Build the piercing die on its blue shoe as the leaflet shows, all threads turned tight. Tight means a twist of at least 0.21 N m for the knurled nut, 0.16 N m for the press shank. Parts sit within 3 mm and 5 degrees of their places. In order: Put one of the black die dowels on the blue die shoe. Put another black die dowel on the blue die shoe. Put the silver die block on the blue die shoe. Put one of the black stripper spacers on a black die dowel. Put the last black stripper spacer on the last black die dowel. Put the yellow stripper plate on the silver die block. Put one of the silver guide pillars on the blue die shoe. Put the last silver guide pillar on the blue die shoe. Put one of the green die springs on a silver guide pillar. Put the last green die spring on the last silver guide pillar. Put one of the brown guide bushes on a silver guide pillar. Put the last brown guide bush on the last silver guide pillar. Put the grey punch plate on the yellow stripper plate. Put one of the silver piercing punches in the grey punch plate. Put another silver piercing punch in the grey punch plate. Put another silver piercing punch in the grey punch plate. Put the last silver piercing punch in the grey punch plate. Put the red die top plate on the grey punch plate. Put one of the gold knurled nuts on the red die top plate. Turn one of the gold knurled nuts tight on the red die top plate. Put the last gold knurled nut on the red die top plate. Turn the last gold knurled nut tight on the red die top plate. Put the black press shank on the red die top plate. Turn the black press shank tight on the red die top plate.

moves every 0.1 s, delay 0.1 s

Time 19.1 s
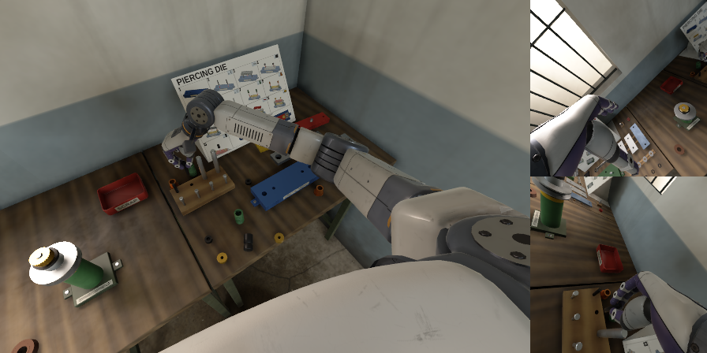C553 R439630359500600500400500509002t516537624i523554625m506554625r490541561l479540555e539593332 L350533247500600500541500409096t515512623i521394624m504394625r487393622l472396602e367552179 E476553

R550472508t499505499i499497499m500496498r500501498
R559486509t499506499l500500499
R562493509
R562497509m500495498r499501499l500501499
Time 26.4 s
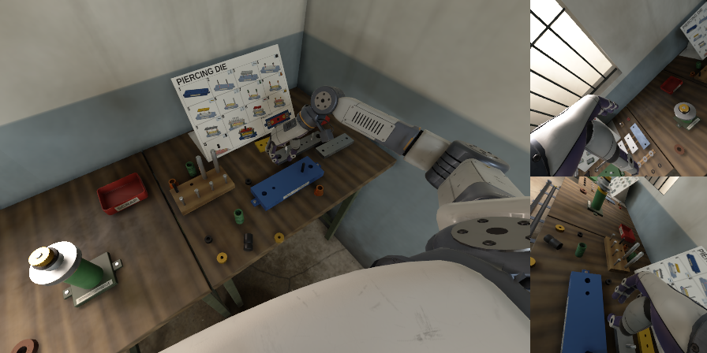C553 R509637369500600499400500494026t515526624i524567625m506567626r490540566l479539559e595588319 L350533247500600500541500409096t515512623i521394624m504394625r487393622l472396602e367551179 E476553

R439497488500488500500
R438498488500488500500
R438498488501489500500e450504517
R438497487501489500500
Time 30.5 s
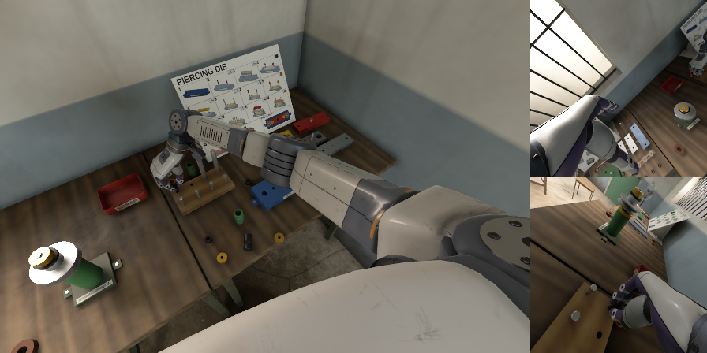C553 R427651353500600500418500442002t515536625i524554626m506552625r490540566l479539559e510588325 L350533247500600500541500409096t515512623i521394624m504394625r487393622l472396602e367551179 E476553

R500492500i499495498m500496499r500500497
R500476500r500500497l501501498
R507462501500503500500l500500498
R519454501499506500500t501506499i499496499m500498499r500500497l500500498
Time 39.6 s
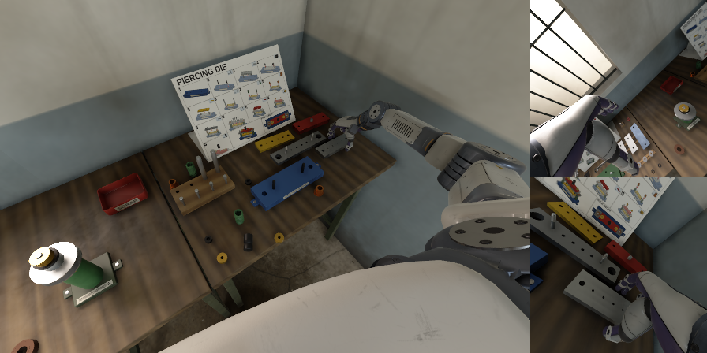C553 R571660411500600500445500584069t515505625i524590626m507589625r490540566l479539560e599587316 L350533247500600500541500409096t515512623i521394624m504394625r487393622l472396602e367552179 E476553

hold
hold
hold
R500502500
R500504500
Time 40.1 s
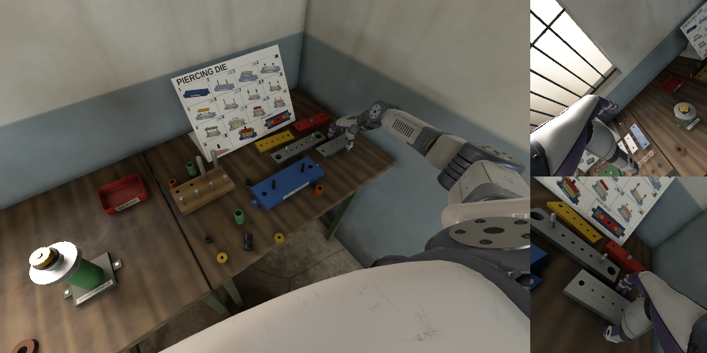C553 R571660411500600500445500584069t515505625i524590626m507589625r490540566l479539560e600587316 L350533247500600500541500409096t515512623i521394624m504394625r487393622l472396602e367552179 E476553

R500505500
R500505500
R499504500
R499505500
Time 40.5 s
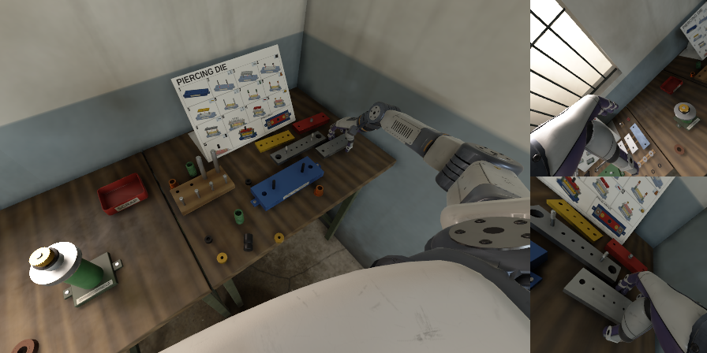C553 R571662411500600500445500584069t515505625i524590626m507589625r490540566l479539560e599587316 L350533247500600500541500409096t515512623i521394624m504394625r487393622l472396602e367552179 E476553

R500504500
R500500500
hold
hold
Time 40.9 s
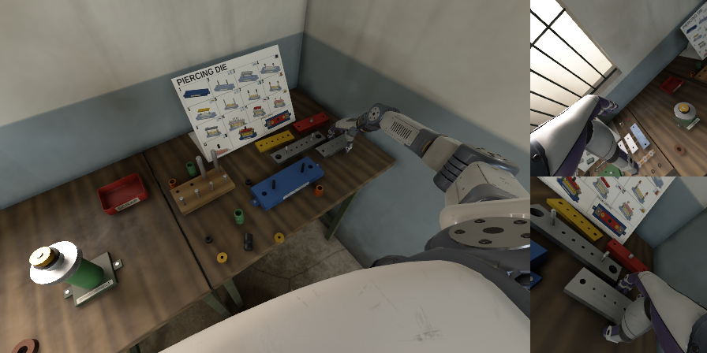C553 R571662412500600500445500584069t515505625i523590626m506589625r490540566l479539560e598588317 L350533248500600500541500409096t515512623i521394624m504394625r487393622l472396602e367552180 E476553

R500500500
hold
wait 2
R499501500500499501500
R499502499
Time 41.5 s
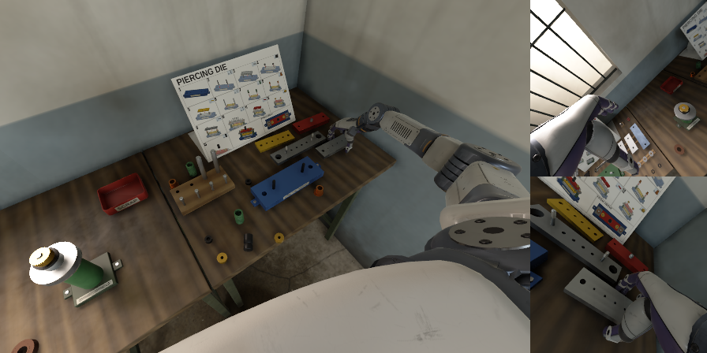C553 R571662411500600500445500584070t515505625i524590626m507589625r490540566l479539560e599588316 L350533247500600500541500409096t515512623i521394624m504394625r487393622l472396602e367552179 E476553

R499504499
R500505499
R500500500t501499500
hold
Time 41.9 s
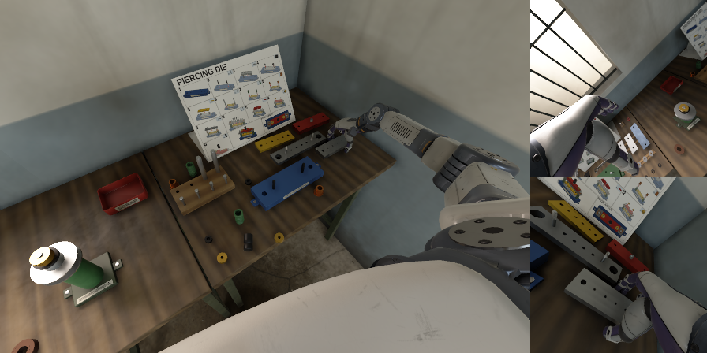C553 R571662412499600500445499583070t514505624i524590626m506589625r490540566l479539560e598588317 L350533248500600500541500409096t515512623i521394624m504394625r487393622l472396602e367552180 E476553

hold
hold
hold
hold
Rt500504500i500497500m500495500
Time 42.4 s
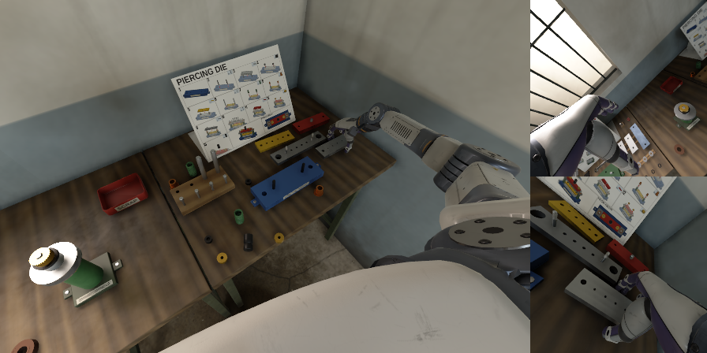C553 R571662411499600500445500583070t515504625i524590626m507589625r490540566l479539560e598588316 L350533247500600500541500409096t515512623i521394624m504394625r487393622l472396602e367552179 E476553

R500500500
Rt500504500m500495500
R500500499t500504500i500497500m500495500
Rt500504500m500495500
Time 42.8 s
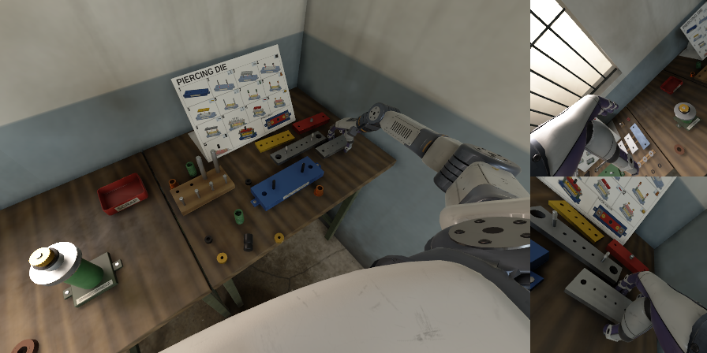C553 R571662411499600500445500583062t515508625i523587626m507584625r490540566l479539560e599588316 L350533247500600500541500409096t515512623i521394624m504394625r487393622l472396602e367552179 E476553

Rt500504500i500497500m500495500
Rt500504500i500497500m499500500
R500500500t500504500i500496500
Rt500504500i500496500m500501500
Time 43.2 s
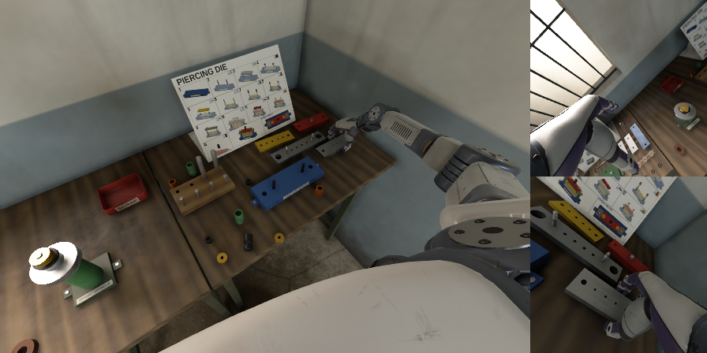C553 R571662411500600500445500583054t515513625i523583626m506582625r490540566l479539560e599588316 L350533247500600500541500409096t515512623i521394624m504394625r487393622l472396602e367552179 E476553

Rt500504500i500496500
Rt499504500i500501500
Rt499504500
Rt500499500
Rt501513498i500492499m500492499r500500499l500500499
Rt502529492i499483497m500484496r500500497l500500497
Rt504541485i498477496m499479494
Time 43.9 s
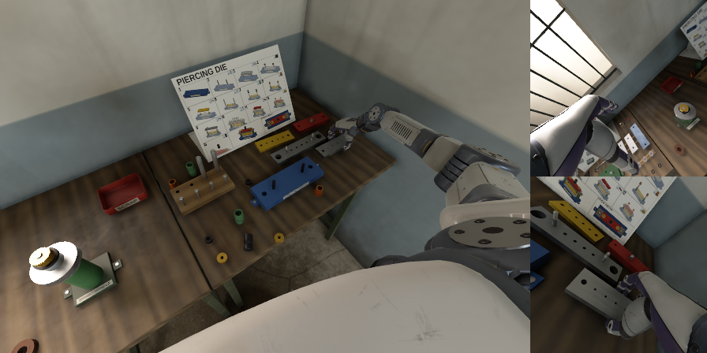C553 R571662411500600500445500583049t515518625i524582626m506582625r490540565l479539559e599588316 L350533247500600500541500409096t515512623i521394624m504394625r487393622l472396602e367552179 E476553

R502500498i498479496r500500497l501500497
R505499493500501499500t504541485i498477496m499478494r500500497
R506499491l501501498
Ri498476495r500500497l500500498
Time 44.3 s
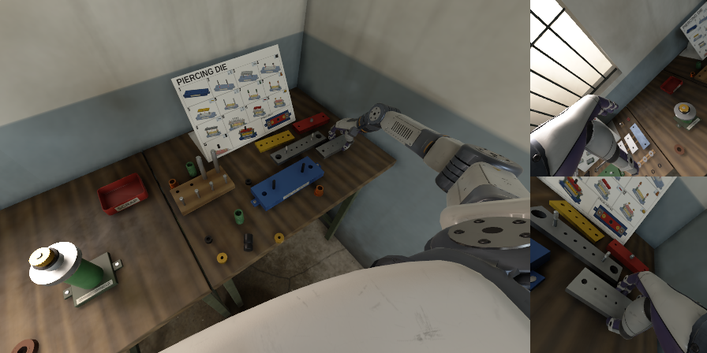C553 R571662410500600500445500583046t516520624i523581625m506581625r491540562l479539556e600588315 L350533247500600500541500409096t515512623i521394624m504394625r487393622l472396602e367552179 E476553

hold
Rr499501497l500500498
hold
Rt501531490i499482497m500483496
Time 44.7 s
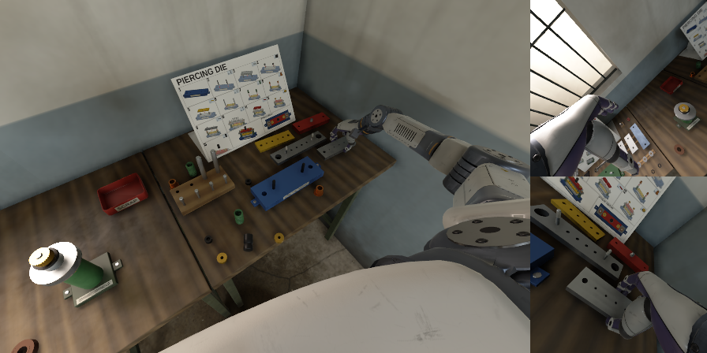C553 R572662409500600500445500584046t516520624i523581625m506580625r490540558l479540553e601587314 L350533247500600500541500409096t515512623i521394624m504394625r487393622l472396602e367552179 E476553

Rt500511498i500494500m500494499r500500501
Rt500499500i500501500m500501500r501499501l500500501
Rt500497500i500503500m500503500
Rt500495500i500505500m500505500
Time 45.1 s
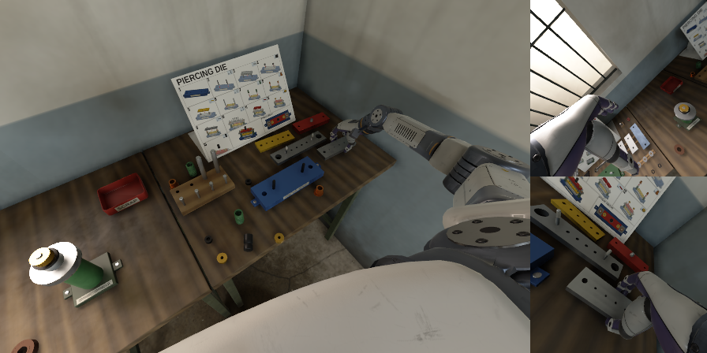C553 R572662409500600500445500584049t516518625i523583626m506582625r491540558l479540553e602587314 L350533247500600500541500409096t515512623i521394624m504394625r487393622l472396602e367552179 E476553

Rt499482500i500513500m500513500r500500502l500500502
Rt499486500i500510500m500511500l500500503
R500500500t499492500i500502500m500503500r499501504l500500503
Ri500495500m500496500r499500504l500500503
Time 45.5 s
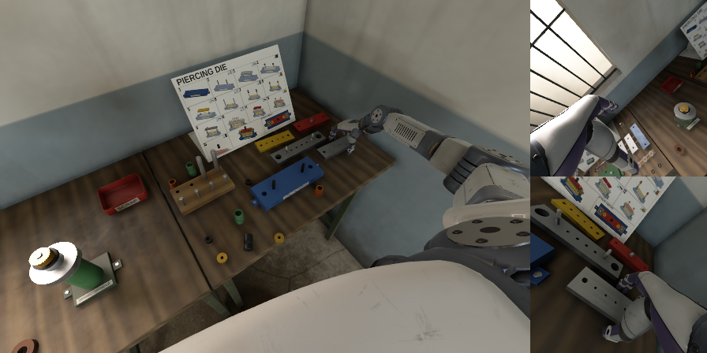C553 R573662409501600500445500584076t515503625i523594626m506594626r491540560l478540556e602587314 L350533247500600500541500409096t515512623i521394624m504394625r487393622l472396602e367552179 E476553

Rt500501500r499500504
Rr500500502l500500502
R500499500r500500502
R500497500
R498487499l501499501
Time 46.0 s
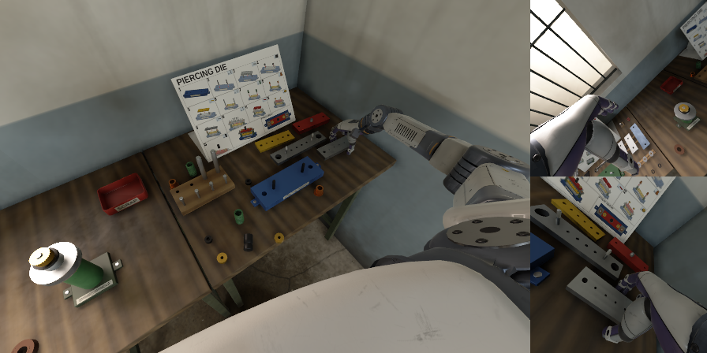C553 R573662409500600500445500584070t515504625i523589626m506590626r490540565l478540559e602587314 L350533247500600500541500409096t515512623i521394624m504394625r487393622l472396602e367552179 E476553

R496477498
R491480495
R486492492
R488500494
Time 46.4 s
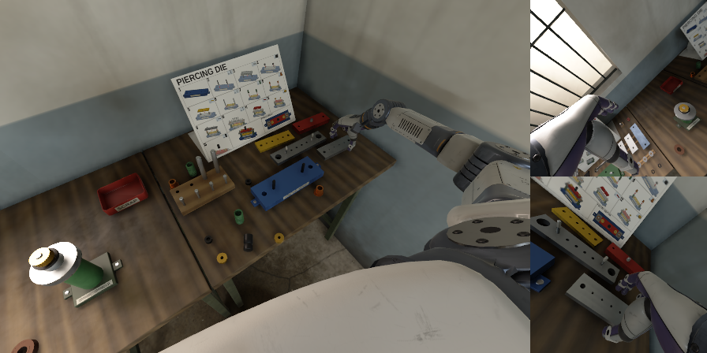C553 R571655408501600500445500584070t515504625i523589626m506590626r490540566l479539560e605583313 L350533247500600500541500409096t515512623i521394624m504394625r487393622l472396602e367552179 E476553

hold
hold
hold
hold
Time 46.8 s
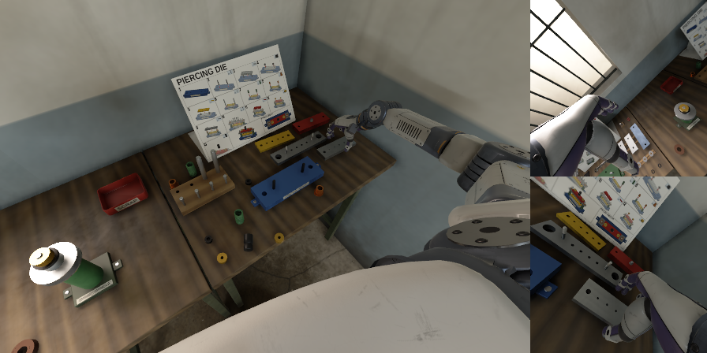C553 R568655406501600500445500584070t515504625i523589626m506590626r490540566l479539560e605583313 L350533247500600500541500409096t515512623i521394624m504394625r487393622l472396602e367552179 E476553

hold
R499506500500502501500t500503500i501497500m500497500
R499512501500504501500t500509500i500496500m500495499r500500499l500500499
R499517501t500502500i500498500m500497500r500501500l500501500
R500517501t500512499i500494500m500493499r500500499l500500499
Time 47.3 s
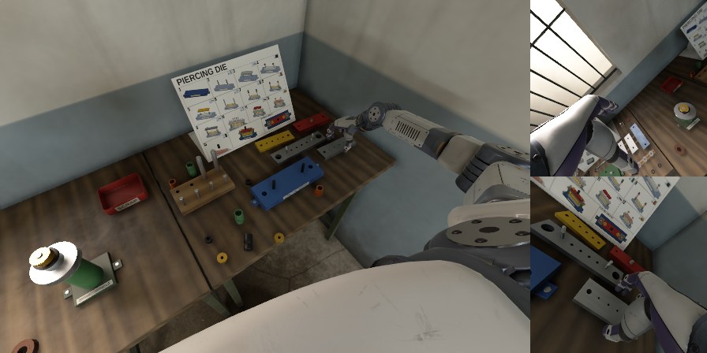C553 R568657407500600500447500585064t515508625i524587626m506587625r490540566l479539560e605584313 L350533247500600500541500409096t515512623i521394624m504394625r487393622l472396602e367552179 E476553

R500512500t500497500i500500499m500501501r500500501l500500501
Ri500501500m500502500
Ri500503500
hold
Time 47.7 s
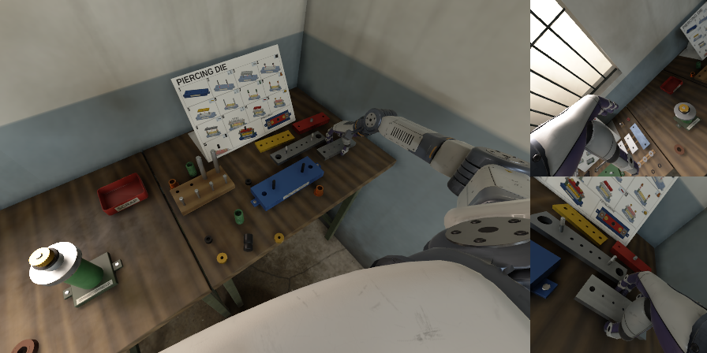C553 R568662407500600500448500586060t515510625i524585625m506585626r490540566l478539560e603586313 L350533247500600500541500409096t515512623i521394624m504394625r487393622l472396602e367552179 E476553

hold
hold
hold
R501500500
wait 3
Rt500504500i500495500m500495500
hold
Ri500495500m500495500
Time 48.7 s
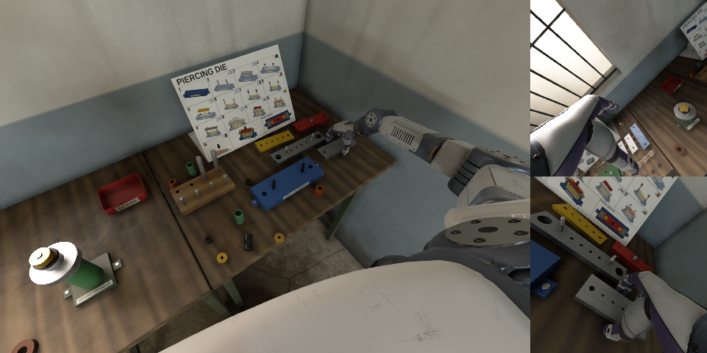C553 R568662407500600500448500586060t515509625i524583625m506584625r490540566l478539560e603586313 L350533247500600500541500409096t515512623i521394624m504394625r487393622l472396602e367552179 E476553

Rt500503500i500495500m500495500
Rt500503500i500495500m500495500
Rt500504500i500501500m500501500
Rt500504500i500501500
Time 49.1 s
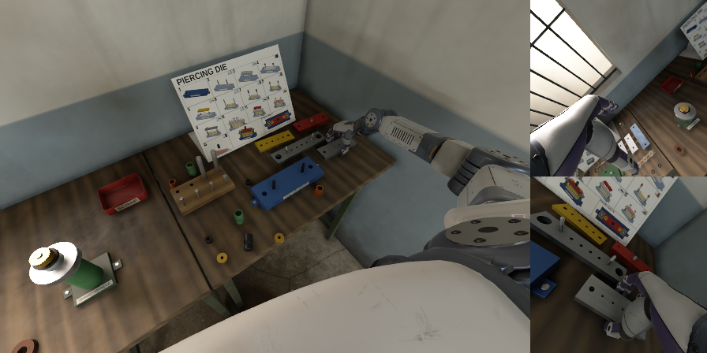C553 R568662407500600500448500586052t515513625i524579626m506579625r490540566l478539560e603586313 L350533247500600500541500409096t515512623i521394624m504394625r487393622l472396602e367552179 E476553

Rt500504500
Rt500504500
Rt500504500
Rt500507499i500496500m500496500r500500499l500500499
Rt501523494i499487498m500488497r500500497l501500497
Rt503538487i498480496m500481494
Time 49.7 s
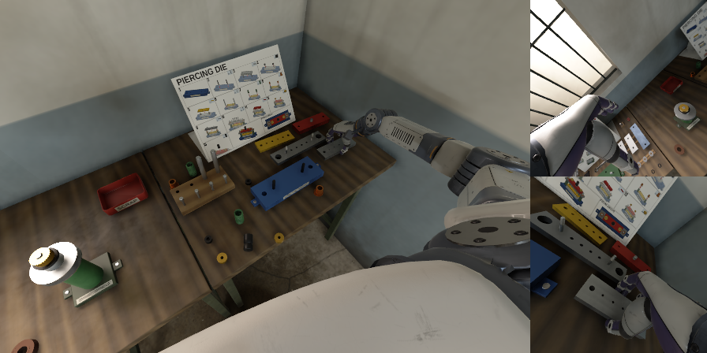C553 R568662407500600500448500586049t516517625i524581626m506581625r490540566l478539560e603586313 L350533247500600500541500409096t515512623i521394624m504394625r487393622l472396602e367552179 E476553

Rt504541485i498478495m500480494r500500497l501500497
R500497500t504541485i498477495m499479494r500500497l501500497
R500494500r500500497
R500485500r500500497l500500498
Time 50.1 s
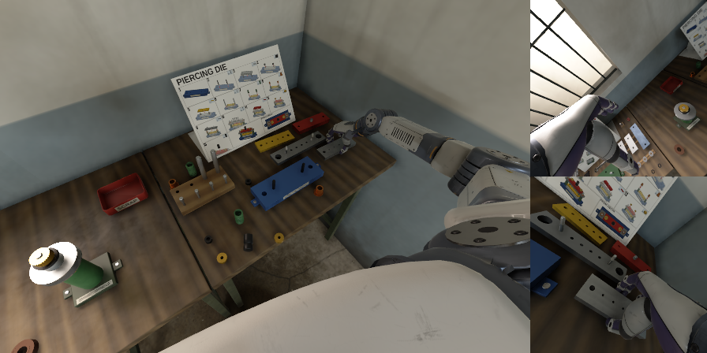C553 R568662407500600500448500586046t516519624i524579625m506580625r490540562l479539556e603586313 L350533247500600500541500409096t515512623i521394624m504394625r487393622l472396602e367552179 E476553

R500473500m500479494r500500497l500500498
R496459498
R490447492r500501498l500501498
R479450483
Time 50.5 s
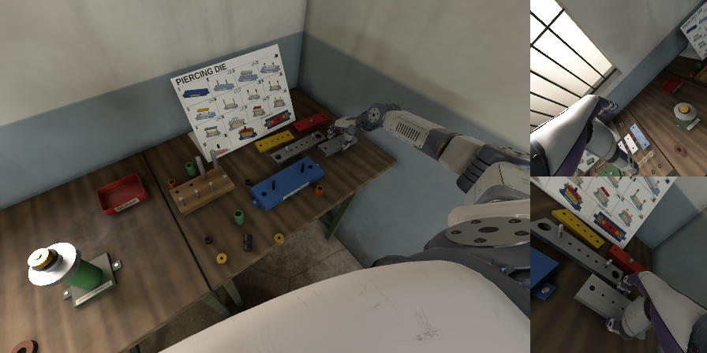C553 R568655406500600499448500586046t516519625i523579625m506579625r490540559l479539553e606583312 L350533247500600500541500409096t515512623i521394624m504394625r487393622l472396602e367551178 E476553

R468465473500499500500
R458482464499498500500r500501499l500501499
R455488461e508489495
R455488462500498500500e505492497
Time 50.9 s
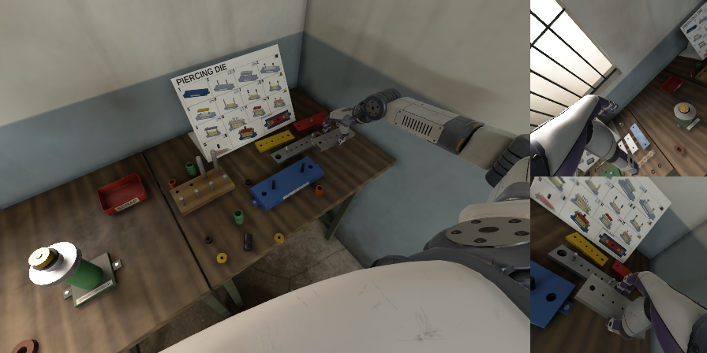C553 R557642397500600500447500585046t516519625i523579625m506579625r490541557l479541552e612575309 L350533247500600500541500409096t515512623i521394624m504394625r487393622l472396602e367551179 E476553

R455488461t503541484r499501499l500501499e503496498
R454488460500498501500e500502499
R455489461500498501500e497506501
R455489462500498501500e493509504
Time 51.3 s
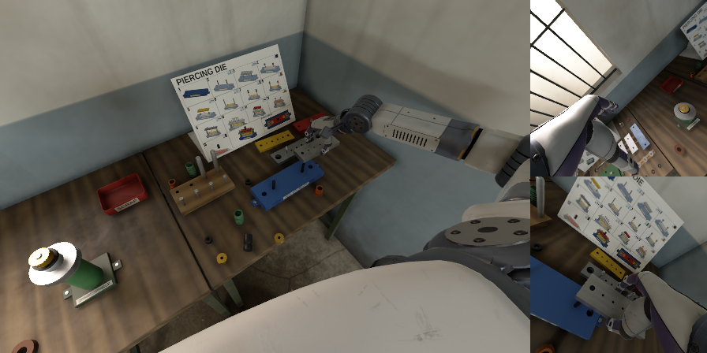C553 R540639382500600500446500584046t516519624i524579625m506579625r490542556l478542551e613574308 L350533247500600500541500409096t515512623i521394624m504394625r487393622l472396602e367552179 E476553

R454489462500498500500e490513506
R460493466500498500500e489515506
R469501473e489515505
R482508483e492512503
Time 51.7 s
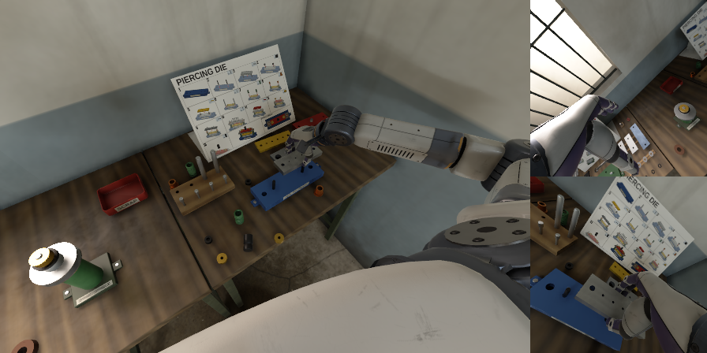C553 R523636368500600500443500582045t515519624i524579625m506579625r490542556l478542551e610578309 L350533247500600500541500409096t515512623i521394624m504394625r487393622l472396602e367552179 E476553

R492509492
R498507498
R501504500
R500502499
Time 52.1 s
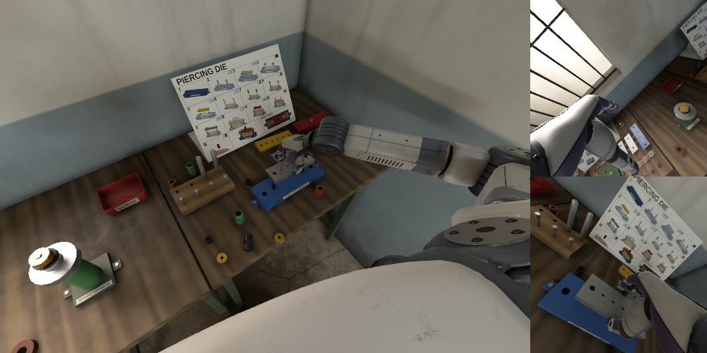C553 R519640364500600500443500582045t515519624i524579625m506579625r490542556l478542551e608582310 L350533247500600500541500409096t515512623i521394624m504394625r487393622l472396602e367551179 E476553

hold
hold
hold
hold
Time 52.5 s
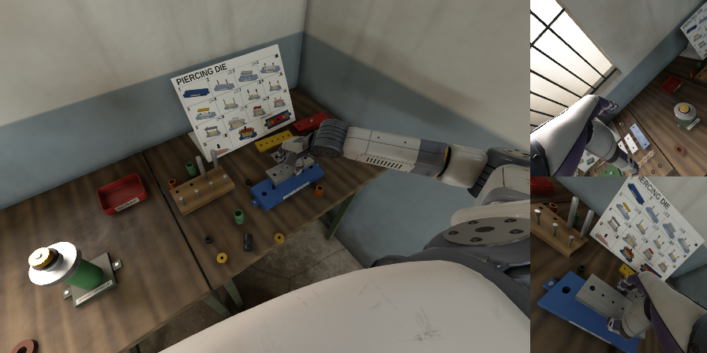C553 R519642364500600500443500582045t515519624i524579625m506579625r490542556l478542551e608583310 L350533247500600500541500409096t515512623i521394624m504394625r487393622l472396602e367551179 E476553

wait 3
R499495498
hold
R500496499
hold
hold
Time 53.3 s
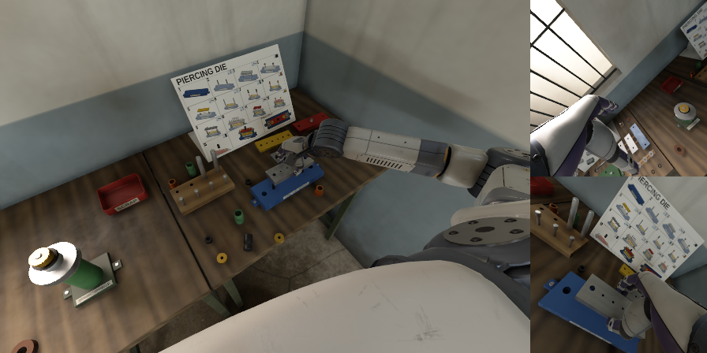C553 R518641364500600500443500582045t515519624i524579625m506579625r490542556l478542551e608583310 L350533247500600500541500409096t515512623i521394624m504394625r487393622l472396602e367551179 E476553

R500497499500499500500
R499497498500499499500
R499498498
R499500498501499499500
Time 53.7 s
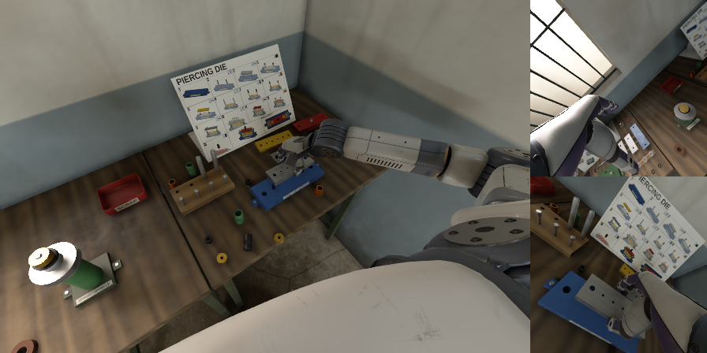C553 R519642364500600499442501582045t515519624i524579625m506579625r490542556l478542551e608582310 L350533247500600500541500409096t515512623i521394624m504394625r487393622l472396602e367551179 E476553

R500502499
R500504499
R500503499
R500503499
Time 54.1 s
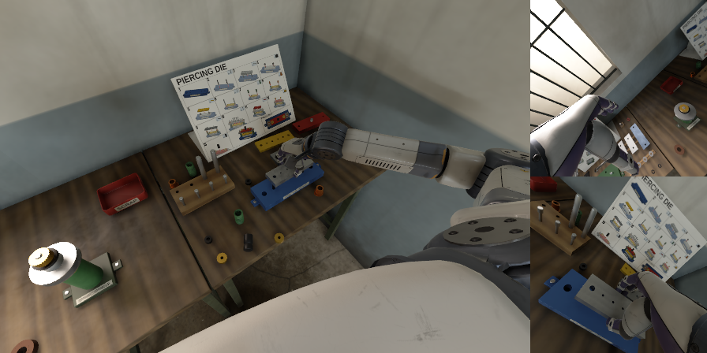C553 R519643364501600500442500581045t515519624i524579625m506579625r490542556l478542551e608583310 L350533247500600500541500409096t515512623i521394624m504394625r487393622l472396602e367551179 E476553

R500503500
R500503499
R500501499
hold
